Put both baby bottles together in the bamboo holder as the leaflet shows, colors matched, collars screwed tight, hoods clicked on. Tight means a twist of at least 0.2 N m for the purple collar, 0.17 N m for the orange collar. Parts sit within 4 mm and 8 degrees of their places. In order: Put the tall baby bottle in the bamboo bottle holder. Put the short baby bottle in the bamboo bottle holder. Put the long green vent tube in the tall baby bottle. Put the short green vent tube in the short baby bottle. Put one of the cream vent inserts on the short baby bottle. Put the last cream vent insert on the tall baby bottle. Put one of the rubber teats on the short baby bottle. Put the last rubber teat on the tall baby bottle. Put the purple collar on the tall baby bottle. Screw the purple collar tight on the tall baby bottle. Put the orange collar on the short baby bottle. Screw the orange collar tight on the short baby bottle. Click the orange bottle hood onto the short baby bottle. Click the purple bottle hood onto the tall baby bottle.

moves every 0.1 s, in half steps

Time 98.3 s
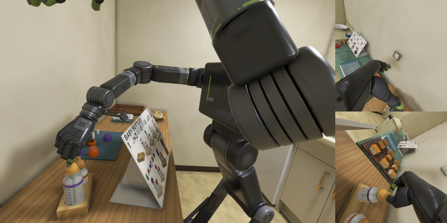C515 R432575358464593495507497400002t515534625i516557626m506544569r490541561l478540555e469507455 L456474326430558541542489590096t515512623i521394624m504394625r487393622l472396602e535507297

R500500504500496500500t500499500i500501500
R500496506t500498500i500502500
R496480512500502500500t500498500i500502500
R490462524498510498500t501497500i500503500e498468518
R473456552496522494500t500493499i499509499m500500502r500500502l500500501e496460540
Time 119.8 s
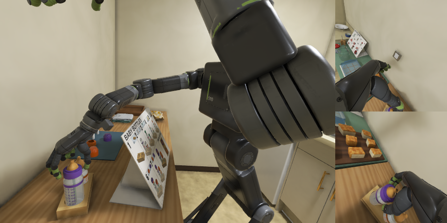C515 R432584359500600501425501434061t515508624i524584625m506584625r490540561l478540554e472526450 L456474327430558541542489590096t515512623i521394624m504394625r487393622l472396602e535507297

R500494500498414500500t500501500r500500502l501499504
R500496502498418500500r500500502l501499504
R500498502498420500500r500500502
R500498504498420500500r500500502
R500498502500416500500r500500502
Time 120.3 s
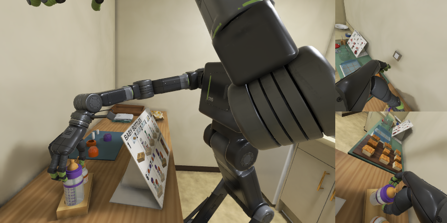C515 R431584359500600501484501401060t515509624i524584625m506584625r490540564l479539559e473528449 L456474327430558541542489590096t515512623i521394624m504394625r487393622l472396602e535507297

R502498502498430500500
R506496500498458500500
hold
hold
hold
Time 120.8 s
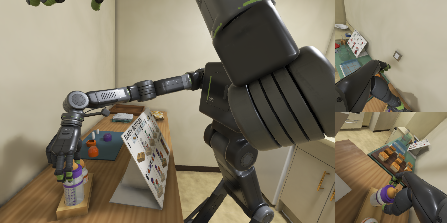C515 R432584358500600500516500401060t515509624i524584625m506584625r490540566l479539560e476528439 L456475326430558541542488590096t515512623i521394624m504394625r487393622l472396602e535507297

hold
hold
Rt500505500i500494500m500495500
Rt500510500i500489500m500489500
R502498502t500512500i500487500m500488500
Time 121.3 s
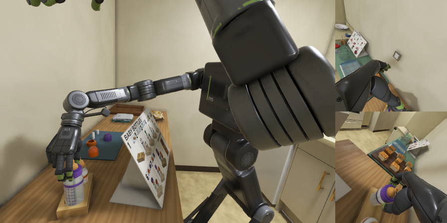C515 R431584358500600500516500401050t515513625i524579625m506579625r490540566l479539560e476528439 L456475326430558541543489590096t515512623i521394624m504394625r487393622l472396602e535507297

R502498504500502500500t500510500i500495500m500495500
R502502504500506500500t501505499i499498500
R502504504500514500500t502519496i498492498m500493497r500501498l500501498
R500506504500536502500t503530492i498485497m500485495r500500497l501500497
R500508504500562502500t503533491i498483496m500484495r500500497l501500497e481500562
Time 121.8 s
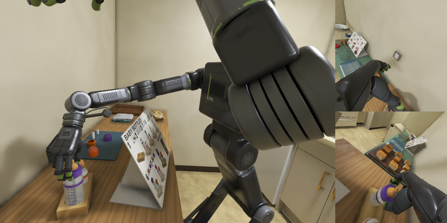C515 R431584358500600500505500400044t515517624i524576625m506576625r490540564l479539558e475529443 L457474326430558541543489590096t515512623i521394624m504394625r487393622l472396602e535507297

R502508506500578500500t504534490i498481496m500482495r500500497l501500497
R504508506500580498500r500500497
R502508504500580498500m499482495r500500497l500500498e494492520
R502508504500582500500r500501497l500500498
R502508504500586500500
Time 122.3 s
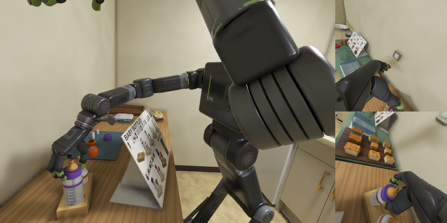C515 R431585358500600500444500417043t514517624i525576625m506575625r490540559l479539554e472526452 L457474327430558541543489590096t515512623i521394624m504394625r487393622l472396602e535507297

R502508504500592500500t504533491m500483495r500501498l500501498
R502510504502602500500
R502510504502610500500e525504424
R502510504502618500500t504531491i497483496m500484495r499501499l500501499e537502402
R502510504502620500500
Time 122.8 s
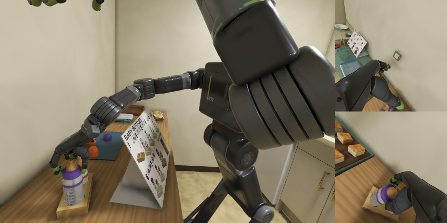C515 R431585358500600500401500486043t514517624i525575625m506575625r490541557l478541552e475525439 L457474327430558541542489590096t515512623i521394624m504394625r487393622l472396602e535507297

R502508506502594500500t505531492i497483497r500501499l500501499
R504508506502552500500t505532492r500501499
Rt505534491i498483497
hold
hold
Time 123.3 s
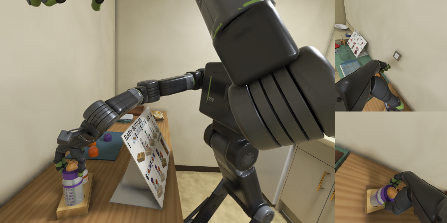C515 R431585359500600500404500528043t514517624i525575625m506575625r490543556l478542551e481526427 L456474327430558541543489590096t515512623i521394624m504394625r487393622l472396602e535507297

Rt505533491
R502504504t502519497i498490499m500491498
R502498504t500502500i500499500m500499500
R502494504t500499500i500501500m500501500
Rt500499500i500502500m500502500
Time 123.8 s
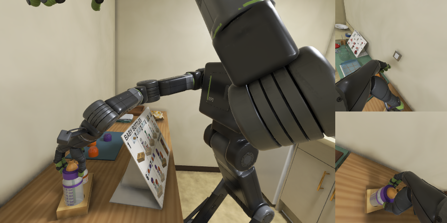C515 R431584359500600501404500528047t514514624i525576626m506576625r490543556l478542551e481526427 L456475326430558541542488590096t515512623i521394624m504394625r487393622l472396602e535507297

R502496504500480500500t500499500i500502500m500502500
R502496504498438500500t500498500i500502500m500502500
R500498504498400500500t500493500i500507500m500508500r500498502l500499501e451496599
R502498506500382500500t500495500i499506500r500498506l500500503
R502498504500382500500m500504500r500500505l500499503
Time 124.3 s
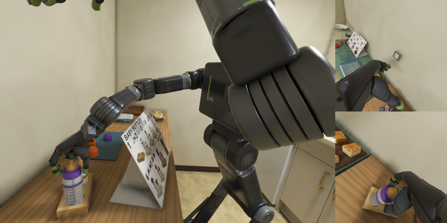C515 R431584359500600501403500474059t514509624i525583626m506584625r490541558l478541552e474525442 L456474327430558541543489590096t515512623i521394624m504394625r487393622l472396602e535507297

R502496502498392500500t501500500r500500503l501498506e479492564
R502496500498402500500r500500502
R502494500498410500500r500500502l500500503
R502496500498416500500r500500502l500500502
R500496502498420498500r500500502
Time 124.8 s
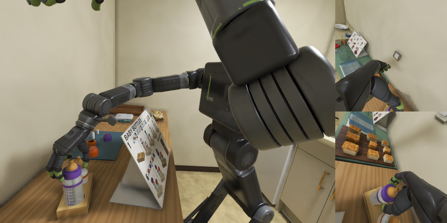C515 R432584359500600501453501412060t515509624i524584626m506584625r490541563l478540558e471525452 L456474326430558541542489590096t515512623i521394624m504394625r487393622l472396602e535507297

R500498502498422498500r500500502
R500498502498420500500
R500498502498420502500r500499501
R504498502498438502500r500499501
R504498502500468500500
